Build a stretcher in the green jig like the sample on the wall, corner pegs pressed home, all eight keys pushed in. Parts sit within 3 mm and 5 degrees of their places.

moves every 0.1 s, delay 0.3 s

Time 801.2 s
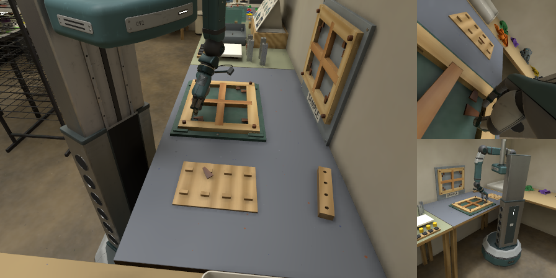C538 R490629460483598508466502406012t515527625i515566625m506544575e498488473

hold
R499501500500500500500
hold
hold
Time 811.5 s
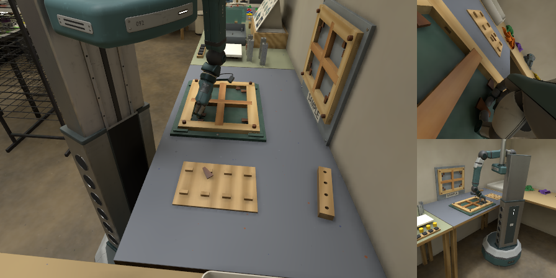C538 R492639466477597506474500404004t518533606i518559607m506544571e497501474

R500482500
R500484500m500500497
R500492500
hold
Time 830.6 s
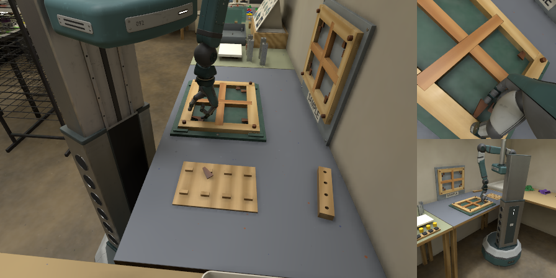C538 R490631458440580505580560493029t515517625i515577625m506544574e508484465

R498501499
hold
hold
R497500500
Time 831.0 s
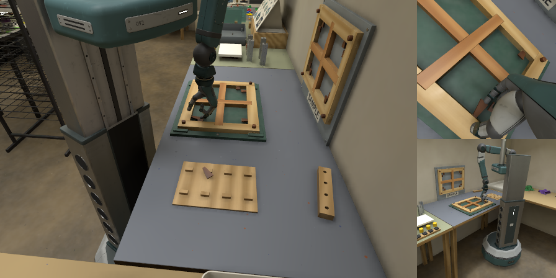C538 R489630458440580506580560493029t515517625i515577626m506544574e508484465

hold
R497499500
R497499500i500499499
R497499500i501498499
R497498500
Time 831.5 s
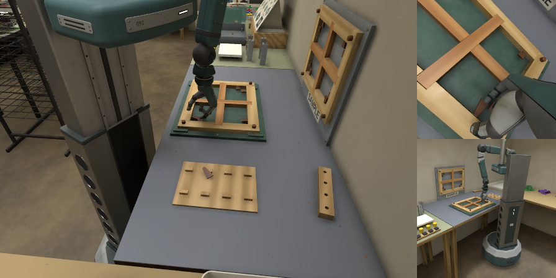C538 R489630458440580506580560493029t515517625i515578626m506544574e507484465

R497498500
R497499500i500497500
R498499500i500495500
hold
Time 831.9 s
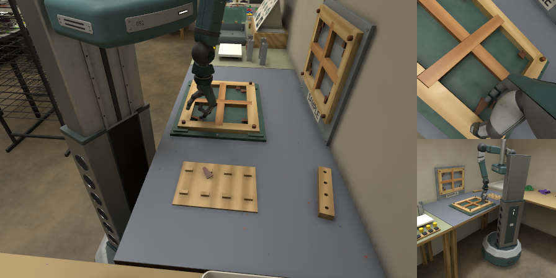C538 R488629458440580505580560493030t515517625i515580625m506544574e506483466

Ri500493500
hold
Ri501492499
R500500499
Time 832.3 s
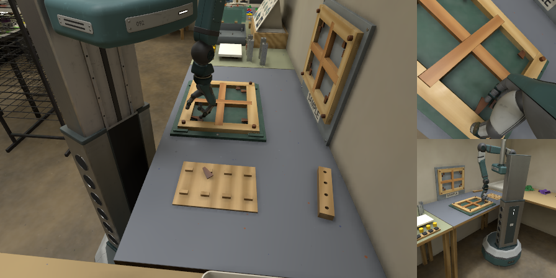C538 R488629458440580505580560493030t515517625i515580625m506544574e506483466

R502500499i501492499
R504501499499501500500
R504503500i501494500
R503504500
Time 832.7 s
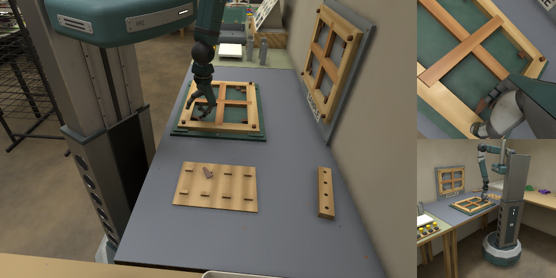C538 R488629458440580505580560493029t515517625i515577625m506544574e507483465

R501504500500500500500i500499500
R499502500i500501500
R497501500i499504500
R496500500i499504501
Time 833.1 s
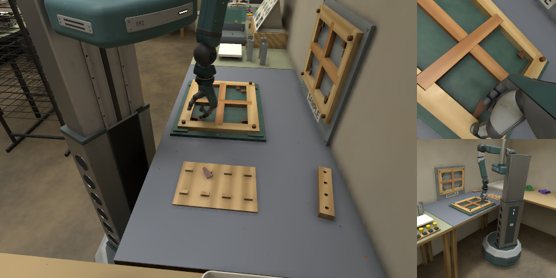C538 R489631458440580505579560492026t515517625i516571625m506544574e508484465

R496500500i499504501
R496500500i500504501
R495501499i500504500
R495501499
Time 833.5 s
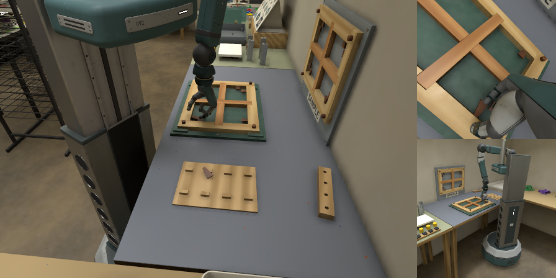C538 R489630458440580506580560492027t515517625i515575625m506544574e507484465

R495501500i500503500
R495500500
R495500499
Ri501499501
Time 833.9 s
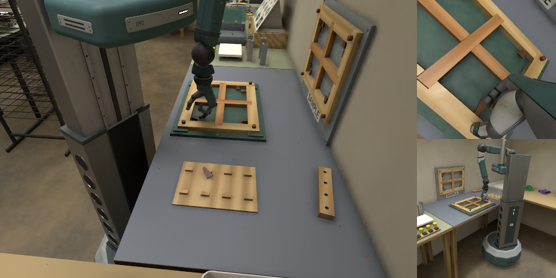C538 R488630458440580506580560492029t515517625i515578625m506544574e507484466

hold
Ri501497500
Ri501496500
Ri501495500
R498501500
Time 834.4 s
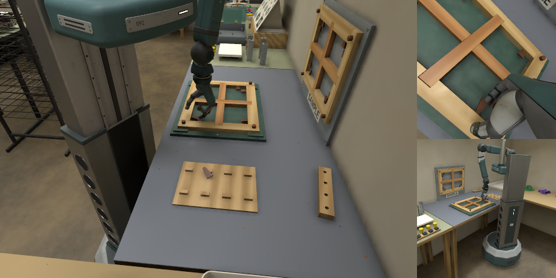C538 R487629458440580506580560492030t515517625i515580626m506544574e506483466

R500501499i501494500
R502501499i501493500
R504501499
R504502499i500495499
R503502499
R502502500i499500500
R501502500i499503500
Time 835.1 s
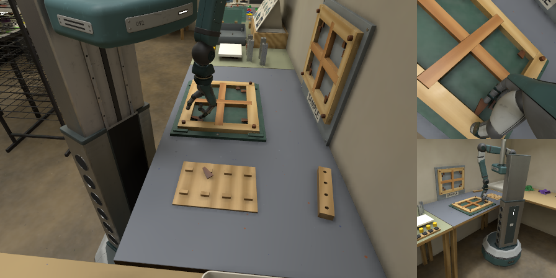C538 R489630458440580506579560492028t515517625i516575626m506544574e507484465

R500502500
hold
Ri500501500
hold
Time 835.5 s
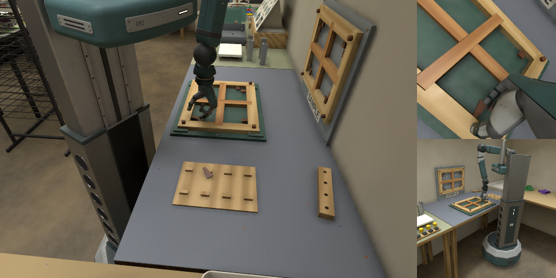C538 R489631458440580505579560492028t515517625i515575625m506544574e508485465

Ri500502501
R498500500
R497500500
R496501500
R495501500
R495501500i501502500
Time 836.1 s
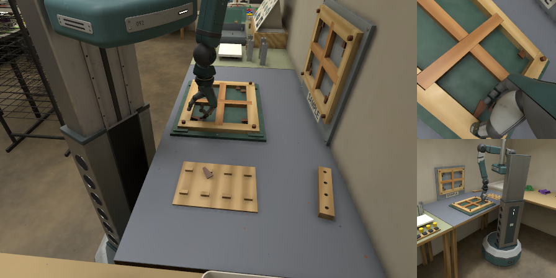C538 R489631458440580506579560492028t515517625i515576626m506544574e507484465

R494501499
R494501499
R494501500i501499500
R494501500i501497500
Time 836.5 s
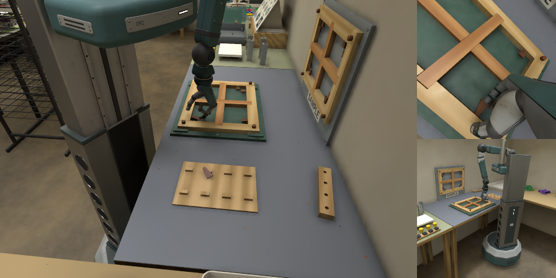C538 R488630458440580506580560492030t515517625i515579626m506544574e506484466

R493501500
R493501500i501494500
R494501500i501492500
R494501500i501491500
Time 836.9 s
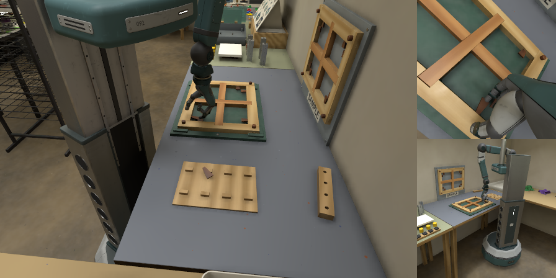C538 R487630458440580506580560492031t515517625i515582625m506544574e506484467

R495502499i501491500
Ri501490499
Ri501489499
R495502498i500489499
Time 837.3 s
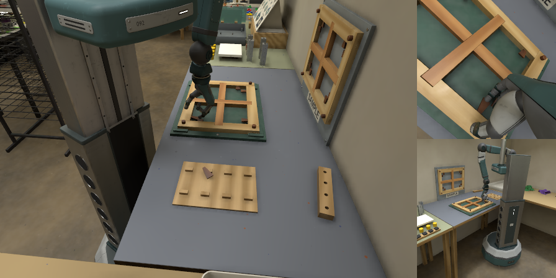C538 R486629459441580506580560493031t515517625i515581625m506544574e505483467

R496501498i500488499
R497500497i500487499
R499500497i501486499
R501500497i501486499
R501500497
R502500497i501488499
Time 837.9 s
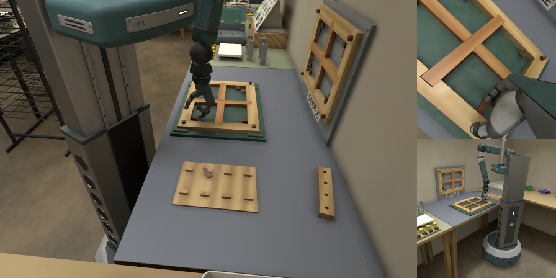C538 R487629459440580506580560493030t515517625i515580625m506544574e505483467

R502502498
R502503499
R500503499i500495499
R499503499i500498499
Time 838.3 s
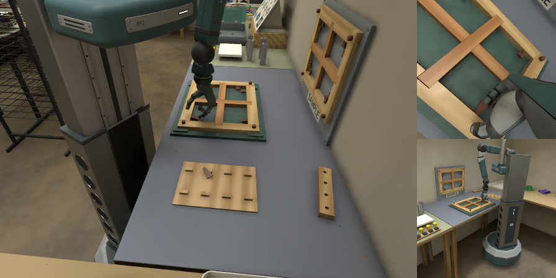C538 R488629458440580506580560492027t515517625i516573625m506544574e507483465

Ri499500499
Ri499502500
Ri499503500
Ri500504501
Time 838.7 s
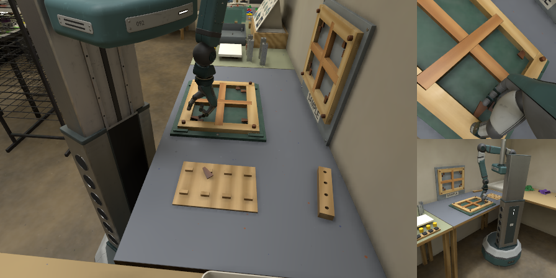C538 R489630458440580506579560492025t515517625i516569625m506544574e507484465

Ri500504501
Ri500504501
R501498500i500504500
R501496500
